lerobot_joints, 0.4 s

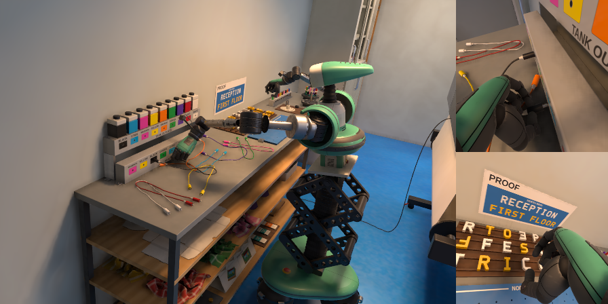R joints 48 84 -12 127 64 -83 65, 491 -339 227, 24 11 -96, 89 -42 17, 12, tips 17 28 107, 17 66 108, 6 43 75, -10 41 66, -22 39 60. L joints 107 44 -117 73 59 -80 144, 657 412 13, 40 6 -92, 15 -99 0, 0, tips 17 -36 106, 19 -59 107, 6 -44 64, -10 -41 58, -22 -41 52. Torso joints 205. Base. Camera -264 1748 756, 40 -83 -39, -88 -47 9
{"right_j1.pos": 47.8, "right_j2.pos": 83.7, "right_j3.pos": -12.0, "right_j4.pos": 127.3, "right_j5.pos": 64.2, "right_j6.pos": -82.9, "right_j7.pos": 64.8, "right_grip.pos": 13, "right_thumb_x.pos": 17.1, "right_thumb_y.pos": 27.6, "right_thumb_z.pos": 106.6, "right_index_x.pos": 17.3, "right_index_y.pos": 66.2, "right_index_z.pos": 107.9, "right_middle_x.pos": 6.0, "right_middle_y.pos": 43.2, "right_middle_z.pos": 74.7, "right_ring_x.pos": -9.7, "right_ring_y.pos": 40.5, "right_ring_z.pos": 66.2, "right_little_x.pos": -21.5, "right_little_y.pos": 38.9, "right_little_z.pos": 59.7, "left_j1.pos": 107.4, "left_j2.pos": 44.1, "left_j3.pos": -116.9, "left_j4.pos": 73.2, "left_j5.pos": 58.6, "left_j6.pos": -80.3, "left_j7.pos": 143.5, "left_grip.pos": 0, "left_thumb_x.pos": 17.0, "left_thumb_y.pos": -36.1, "left_thumb_z.pos": 105.7, "left_index_x.pos": 19.3, "left_index_y.pos": -58.7, "left_index_z.pos": 107.5, "left_middle_x.pos": 6.5, "left_middle_y.pos": -44.4, "left_middle_z.pos": 64.4, "left_ring_x.pos": -10.1, "left_ring_y.pos": -41.0, "left_ring_z.pos": 57.6, "left_little_x.pos": -21.6, "left_little_y.pos": -41.1, "left_little_z.pos": 52.1, "t1.pos": 205.0, "forward.pos": 0.0, "left.pos": 0.0, "turn_left.pos": 0.0}

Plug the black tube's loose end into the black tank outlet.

{"right_j1.pos": 47.7, "right_j2.pos": 83.7, "right_j3.pos": -12.1, "right_j4.pos": 127.3, "right_j5.pos": 64.1, "right_j6.pos": -82.9, "right_j7.pos": 64.8, "right_grip.pos": 13, "right_thumb_x.pos": 17.1, "right_thumb_y.pos": 27.5, "right_thumb_z.pos": 106.6, "right_index_x.pos": 16.8, "right_index_y.pos": 66.6, "right_index_z.pos": 107.6, "right_middle_x.pos": 6.0, "right_middle_y.pos": 43.2, "right_middle_z.pos": 74.8, "right_ring_x.pos": -9.7, "right_ring_y.pos": 40.8, "right_ring_z.pos": 66.2, "right_little_x.pos": -20.5, "right_little_y.pos": 39.0, "right_little_z.pos": 59.7, "left_j1.pos": 117.6, "left_j2.pos": 53.7, "left_j3.pos": -116.8, "left_j4.pos": 83.6, "left_j5.pos": 59.4, "left_j6.pos": -87.4, "left_j7.pos": 139.4, "left_grip.pos": 0, "left_thumb_x.pos": 21.3, "left_thumb_y.pos": -62.8, "left_thumb_z.pos": 85.8, "left_index_x.pos": 24.3, "left_index_y.pos": -34.1, "left_index_z.pos": 88.3, "left_middle_x.pos": 6.5, "left_middle_y.pos": -45.0, "left_middle_z.pos": 62.8, "left_ring_x.pos": -10.2, "left_ring_y.pos": -42.0, "left_ring_z.pos": 56.7, "left_little_x.pos": -21.7, "left_little_y.pos": -41.5, "left_little_z.pos": 50.8, "t1.pos": 205.4, "forward.pos": 0.1, "left.pos": 0.0, "turn_left.pos": 0.0}
